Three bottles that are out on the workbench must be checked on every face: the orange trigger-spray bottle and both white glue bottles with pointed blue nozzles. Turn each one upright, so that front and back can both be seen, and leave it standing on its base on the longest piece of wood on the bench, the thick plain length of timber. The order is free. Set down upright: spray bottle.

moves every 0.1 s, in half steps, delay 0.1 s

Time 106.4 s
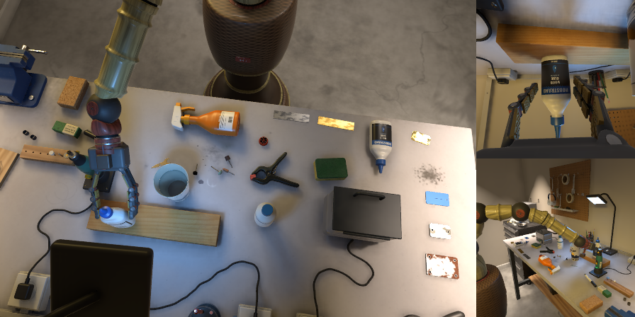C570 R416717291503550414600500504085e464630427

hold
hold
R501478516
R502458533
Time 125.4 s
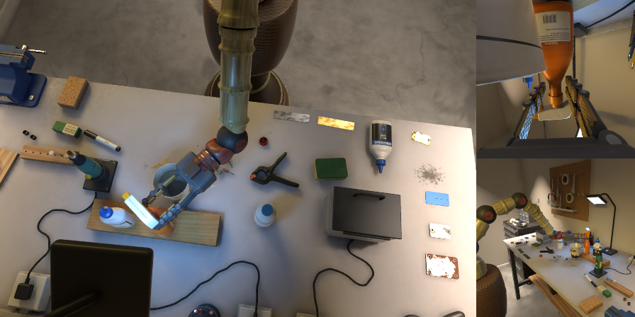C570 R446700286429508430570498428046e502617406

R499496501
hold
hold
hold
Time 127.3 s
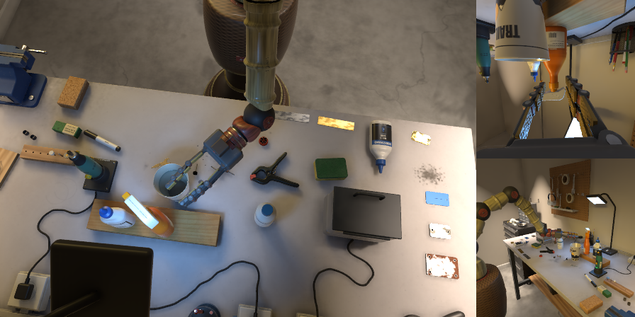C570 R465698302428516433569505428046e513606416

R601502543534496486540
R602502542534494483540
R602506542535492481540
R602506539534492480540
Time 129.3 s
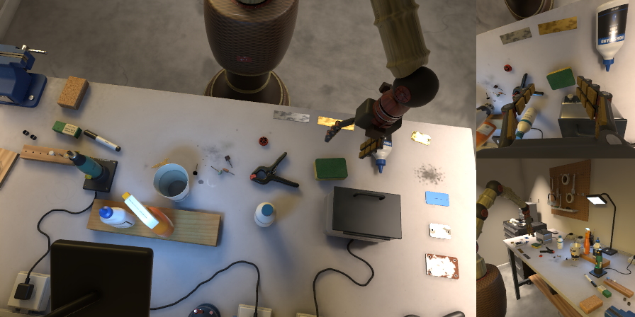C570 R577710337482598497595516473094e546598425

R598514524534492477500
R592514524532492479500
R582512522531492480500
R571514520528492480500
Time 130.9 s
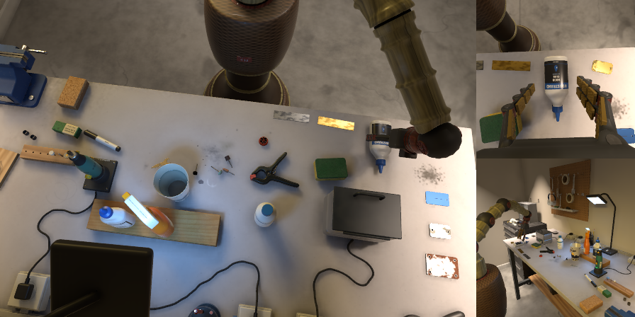C570 R613730348505592538599500487094e560628408

R499532510
R500524508
R499510507
hold
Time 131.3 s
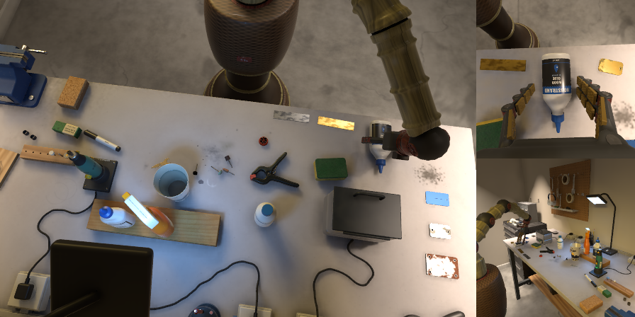C570 R613738349505593538599500487094e561631407

hold
hold
R499496501
hold
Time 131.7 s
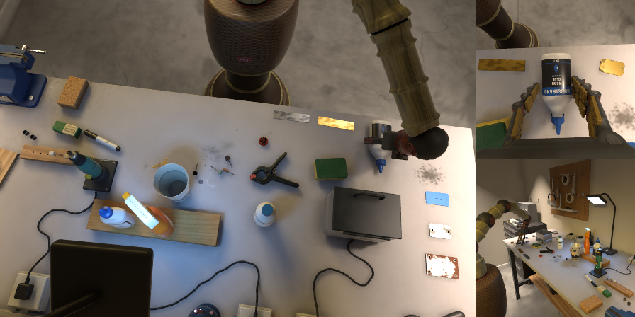C570 R613738349505593537599500487068e561631407

hold
hold
R499480501497500500500
R499464501494500500500
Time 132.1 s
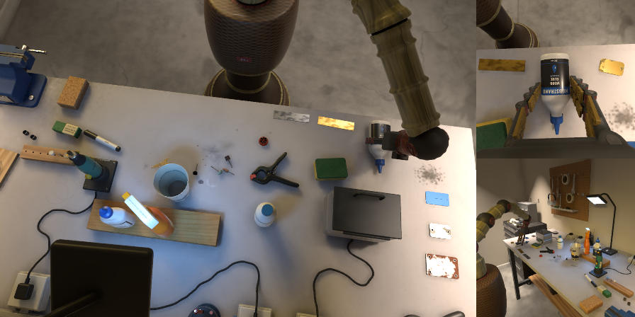C570 R613738349505593537599500487064e561631407

R499442501486500500500
R494432503480500503500
R496432501477500503500
R499444501479500504500
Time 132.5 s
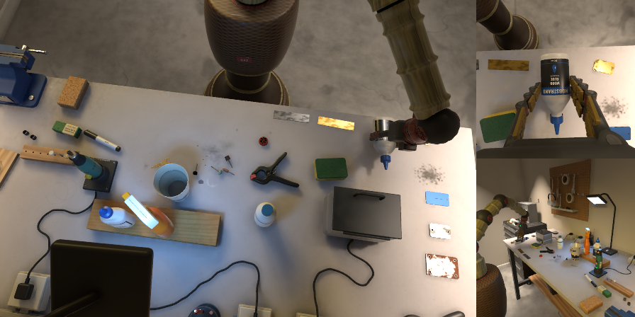C570 R613727349504596527599499487064e560620413

R500458500483500503500
R500468500486500503500
R497480500492500500500
hold
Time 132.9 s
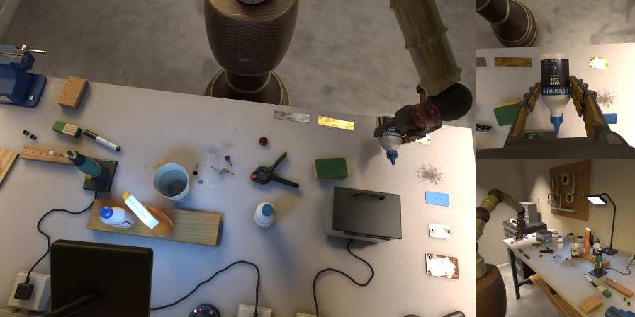C570 R613720349502599515599500487064e559611420

hold
hold
R484476499497504503500
R467456493494506506500
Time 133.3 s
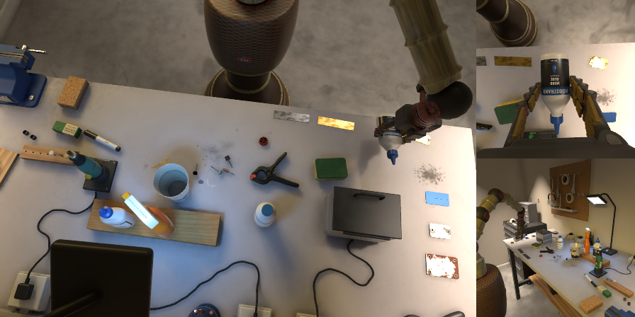C570 R613720349502599514599500487064e558610421

R442446485490512513500
R418452478489518520500
R404458472487522524500
R397462468489522525500
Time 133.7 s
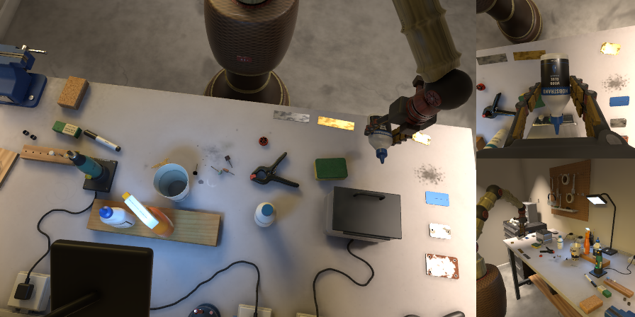C570 R602712345495600508597507478064e554603424

R392468466487524527500
R390470464485524527500
R390472466482524527500
R390474466482524527500
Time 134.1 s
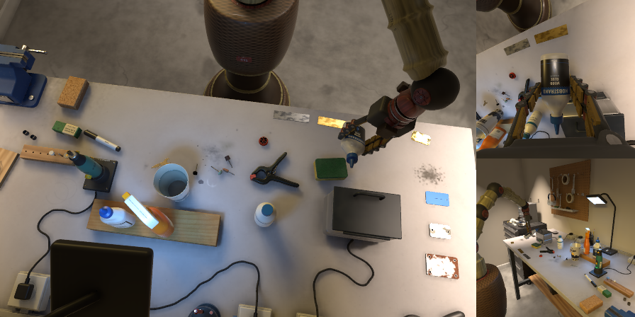C570 R577705337476597500588522458064e548600424

R388478465482522527500
R388480462479520527500
R390484461476518527500
R390484461476518527500
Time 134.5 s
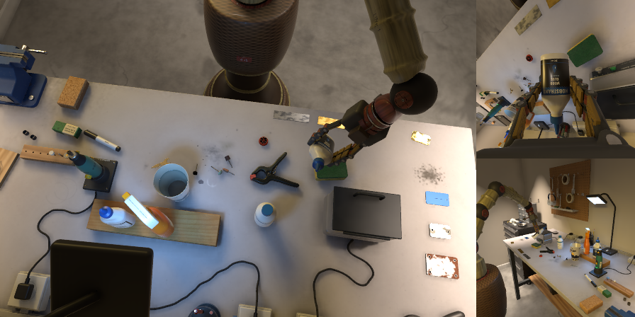C570 R554701328458590492575530441064e543598424

R391484459475516526500
R391486457473514527500
R392488455470512527500
R391492454469510526500
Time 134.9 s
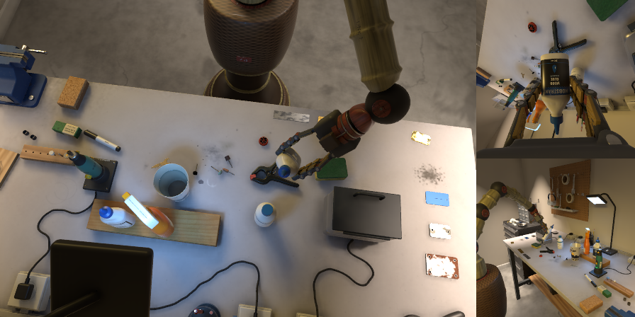C570 R531699319440578482562530427064e539599422

R392492452469504523500
R394496451470500521500
R397498448470498518500
R399502445470494516500
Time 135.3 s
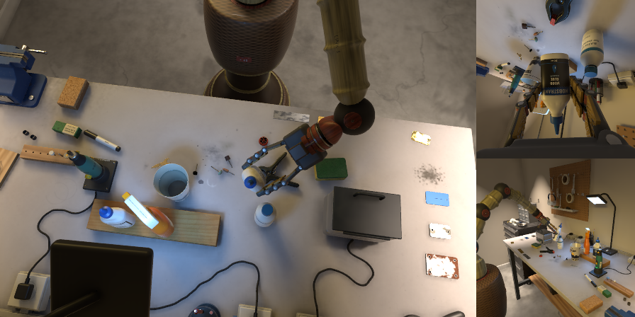C570 R509698308428563469555523420064e533601418

R402506445470490513500
R408510445472488511500
R415516447475488509500
R423520449477486506500
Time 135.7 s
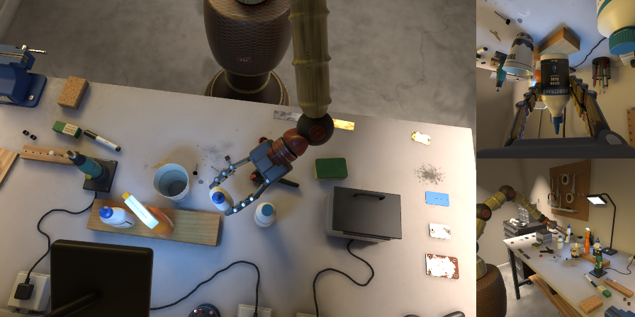C570 R489700296426548453558511420064e526605414

R436526456482486504500
R449530463483486503500
R465536473487490501500
R476542485492494503500
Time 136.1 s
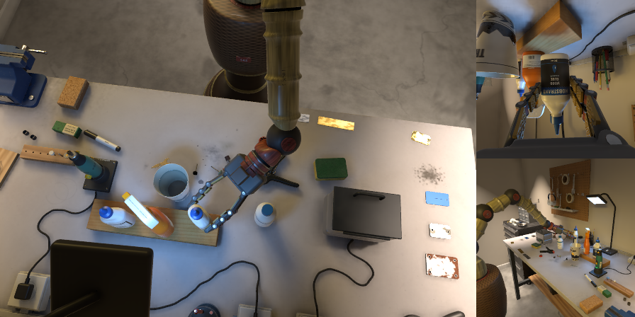C570 R476706286430539440565502424064e518611410

R489542494496496501500
R497538500
R500524503
R499518504
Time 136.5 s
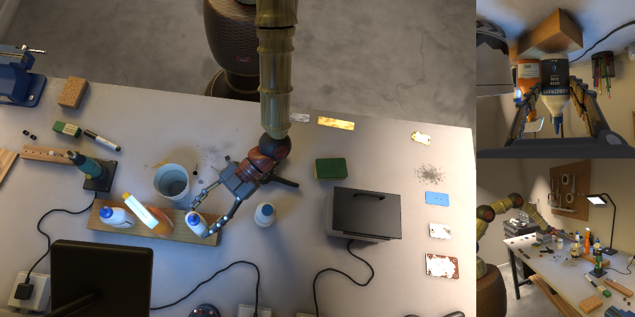C570 R474715284431537438567501426064e517618406

hold
R497500503
Re501498473
hold
R499496504
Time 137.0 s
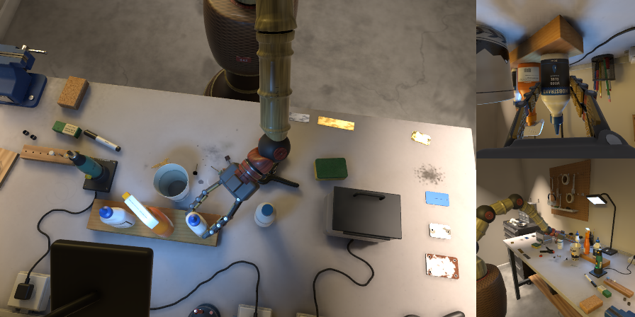C570 R474717284431537438567501426064e516620405

R499500504
R497506503500500500530
hold
hold
hold
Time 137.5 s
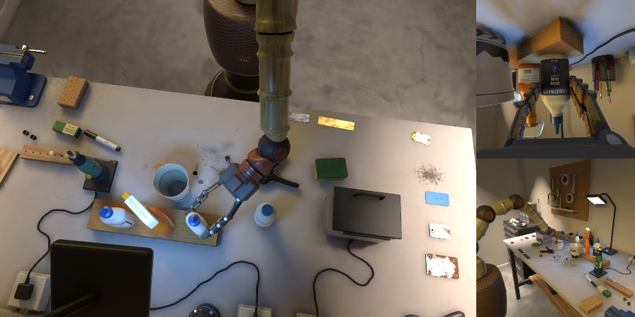C570 R474718284431537438567501426064e516620405

hold
hold
hold
hold
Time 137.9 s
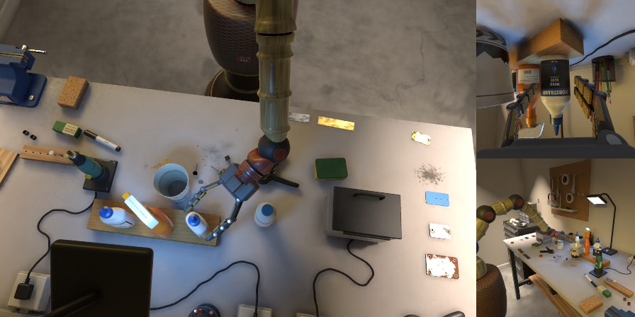C570 R474718284431537438567501426089e516621404

hold
hold
R509484511
R520468523
R531452531
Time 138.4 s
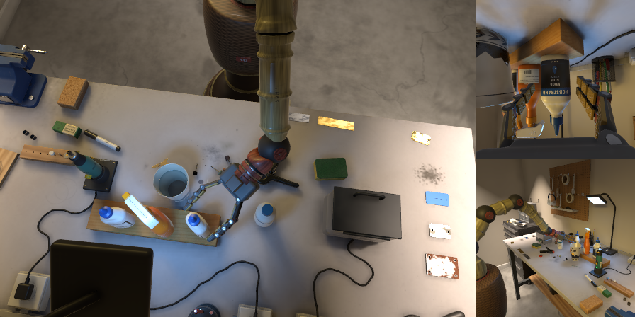C570 R475718285431537438567501426094e517620405

R537444537
R541434541
R543426542
R543422542
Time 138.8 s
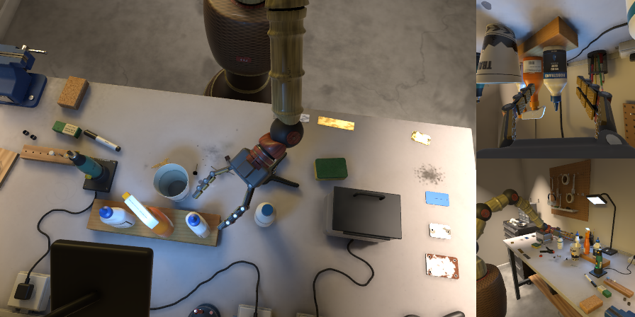C570 R483707292431537438567501426094e521610413

R541422541500502500500
R537426537
R534432534
R526446528
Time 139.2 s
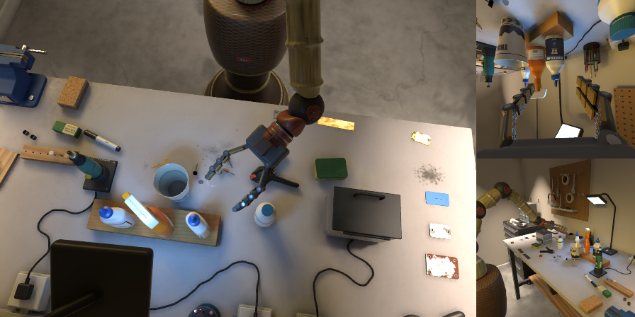C570 R492691300431537438567501426094e524599423

R521458521
R510476513
hold
hold
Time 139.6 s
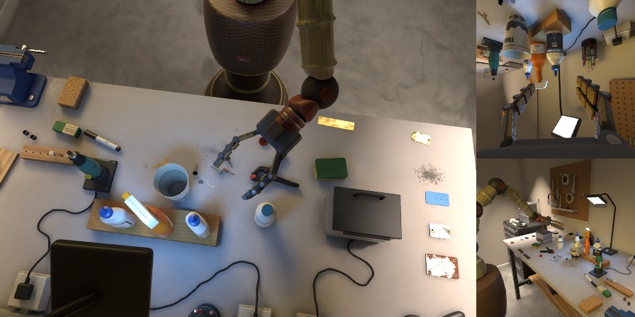C570 R497683305431537438567501426094e526594429

hold
hold
hold
hold
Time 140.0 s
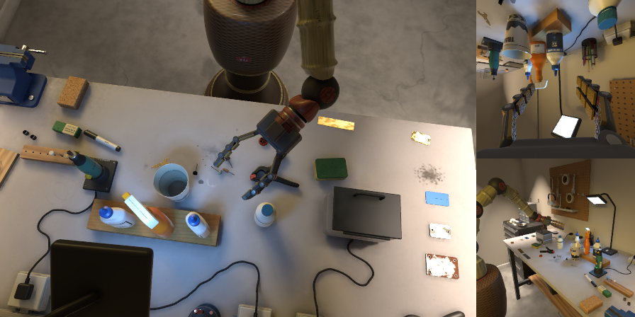C570 R497683305431537438567501426094e526594429

hold
hold
hold
hold
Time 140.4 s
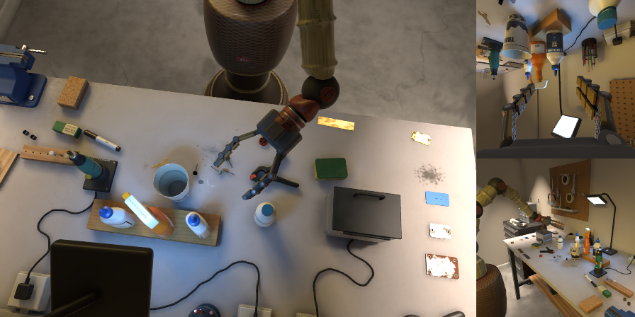C570 R497683305431537438567501426094e526594429

hold
hold
hold
hold
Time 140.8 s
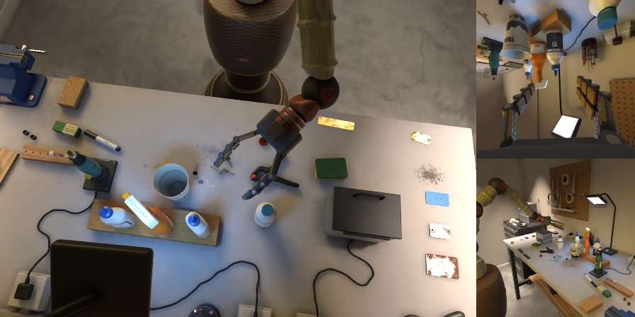C570 R497683305431537438567501426094e526594429

done
